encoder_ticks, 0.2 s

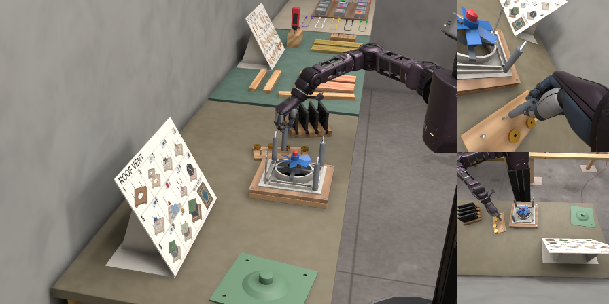R joints 96 68 -106 101 81 -43 15, 531 -276 116, 0 0 -100, 92 38 0, 10, tips 10 27 105, 18 50 107, 2 50 106, -8 34 56, -18 33 50. Torso joints 673. Base. Camera 798 1691 951, -3 -90 -43, -100 2 2
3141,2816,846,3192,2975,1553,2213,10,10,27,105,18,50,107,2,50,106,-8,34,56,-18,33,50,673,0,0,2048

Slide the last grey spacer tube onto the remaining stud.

3194,2811,883,3199,3015,1472,2209,0,12,45,99,17,44,105,3,45,104,-8,34,56,-18,33,50,673,0,0,2048
